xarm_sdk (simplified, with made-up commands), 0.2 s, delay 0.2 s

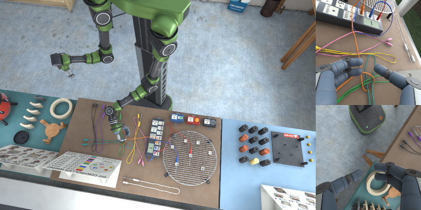R 366 -454 1017, 1 25 -97, 46 86 23, 23, tips 0 -20 130, 12 20 131, -12 19 130. L 540 197 921, 5 72 -69, 92 24 32, 22, tips 0 20 130, 12 -19 131, -12 -19 131. Base. Camera 747 604 2389, -35 -22 -91, -53 85 0
right.set_servo_cartesian([366.5, -453.8, 1016.7, 166.8, -6.0, 153.2])
right.set_gripper_position(154)
right.move_thumb(0.0, -20.4, 129.6)
right.move_index(11.5, 19.5, 130.7)
right.move_middle(-11.5, 19.5, 130.4)
left.set_servo_cartesian([540.3, 196.5, 921.0, 155.3, -40.1, 121.5])
left.set_gripper_position(150)
left.move_thumb(0.0, 20.0, 129.7)
left.move_index(11.5, -19.3, 130.5)
left.move_middle(-11.5, -19.4, 130.8)
base.move(0.0, 0.0, 0.0)

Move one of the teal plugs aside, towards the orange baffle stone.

right.set_servo_cartesian([364.0, -454.0, 1017.4, 166.7, -5.9, 153.2])
right.move_thumb(0.0, -20.3, 129.7)
right.move_index(11.5, 19.9, 130.5)
right.move_middle(-11.5, 19.3, 130.3)
left.set_servo_cartesian([538.0, 196.6, 922.3, 155.1, -40.1, 121.6])
left.set_gripper_position(151)
left.move_thumb(0.0, 19.9, 129.8)
left.move_index(11.5, -19.8, 130.7)
left.move_middle(-11.5, -19.9, 130.4)
base.move(42.1, 22.7, -6.3)
